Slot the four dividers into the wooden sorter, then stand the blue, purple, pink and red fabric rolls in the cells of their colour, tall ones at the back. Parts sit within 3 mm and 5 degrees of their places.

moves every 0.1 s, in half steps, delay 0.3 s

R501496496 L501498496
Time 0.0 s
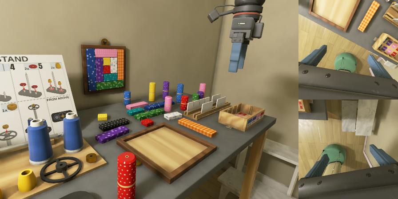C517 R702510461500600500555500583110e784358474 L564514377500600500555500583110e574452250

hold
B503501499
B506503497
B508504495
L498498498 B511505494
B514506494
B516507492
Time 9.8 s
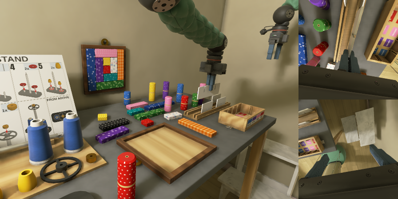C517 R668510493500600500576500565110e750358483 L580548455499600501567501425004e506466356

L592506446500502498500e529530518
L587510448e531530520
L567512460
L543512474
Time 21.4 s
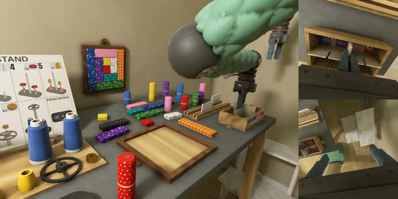C517 R668510493500600500576500565110e750358483 L608567441500600500575500566004e526502346

L500500498
hold
L500500498500500500521
hold
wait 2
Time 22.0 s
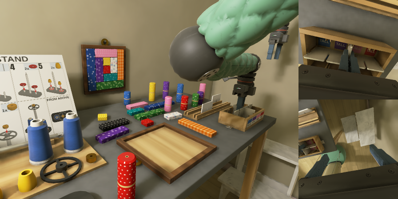C517 R668510493500600500576500565110e750358483 L608569441500600500575500566004e527503346

L501492496
L501474496e496488511
L500452498e491480516
L498422498e486472520
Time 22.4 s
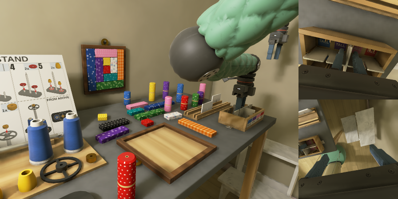C517 R668510493500600500576500565110e750358483 L608569441500600500575500566025e527503345

L496402499500506500500e481466523
L486418503500518500500e479460523
L479452505500530500500
L473478508500538500500
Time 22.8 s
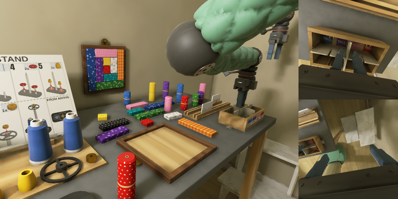C517 R668510493500600500576500565110e750358483 L608556441500600500576500565025e523497348

L471496509500540500500
L471502509500538500500
L473502506500538500500
L473502508500540500500
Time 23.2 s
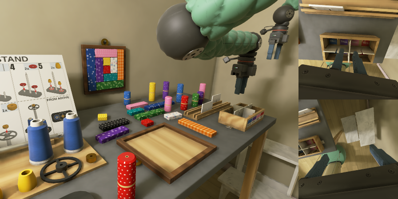C517 R668510493500600500576500565110e750358483 L603548443500600500589500546025e517489350

L473502508500538500500
L473502506500538500500e487472513
L471500509500538500500e487470513
L471500509500538500500e490474510
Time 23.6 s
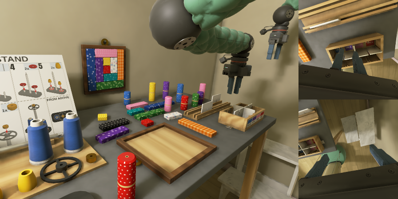C517 R668510493500600500576500565110e750358483 L597549446500600500598500517025e514484351

L471500509502538500500
L475502508500538500500
L475502508500538500500
L473500508500538500500
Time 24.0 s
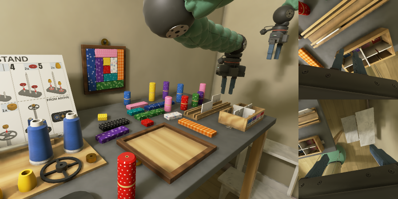C517 R668510493500600500576500565110e750358483 L591550448500600500599500488025e510478352

L471502507500538500500
L473502508500538500500
L471502509502538500500
L473504508502538500500e494478512
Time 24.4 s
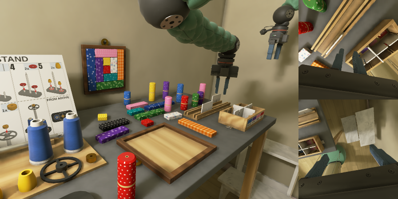C517 R668510493500600500576500565110e750358483 L584551451500600500590500456025e508473352

L473506506500536502500
L479508505500528502500
L486512503500518500500
L494508499500510500500
